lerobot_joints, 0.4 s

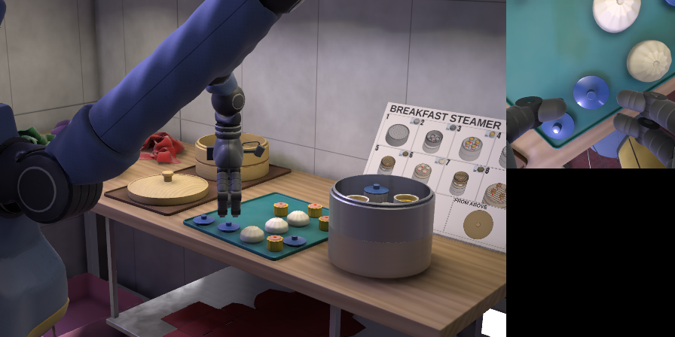R joints -7 133 10 138 -56 28 -52, 478 -412 876, -1 0 -100, -90 -43 1, 53, tips 0 -38 162, 15 38 164, -15 37 164. Torso joints 435. Base. Camera -1017 -1061 1455, 89 35 -28, 37 -93 0
{"j1.pos": -7.2, "j2.pos": 133.5, "j3.pos": 10.2, "j4.pos": 138.1, "j5.pos": -55.7, "j6.pos": 27.8, "j7.pos": -51.9, "grip.pos": 35, "thumb_x.pos": 0.0, "thumb_y.pos": -38.1, "thumb_z.pos": 161.5, "index_x.pos": 15.2, "index_y.pos": 37.9, "index_z.pos": 164.4, "middle_x.pos": -15.2, "middle_y.pos": 37.4, "middle_z.pos": 164.3, "t1.pos": 434.6, "forward.pos": 0.0, "left.pos": 0.0, "turn_left.pos": 0.0}

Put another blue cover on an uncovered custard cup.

{"j1.pos": -10.8, "j2.pos": 132.4, "j3.pos": 9.8, "j4.pos": 138.7, "j5.pos": -54.5, "j6.pos": 23.5, "j7.pos": -51.9, "grip.pos": 35, "thumb_x.pos": 0.0, "thumb_y.pos": -38.5, "thumb_z.pos": 161.7, "index_x.pos": 15.2, "index_y.pos": 37.9, "index_z.pos": 164.9, "middle_x.pos": -15.2, "middle_y.pos": 37.4, "middle_z.pos": 164.8, "t1.pos": 434.6, "forward.pos": 0.0, "left.pos": 0.0, "turn_left.pos": 0.0}
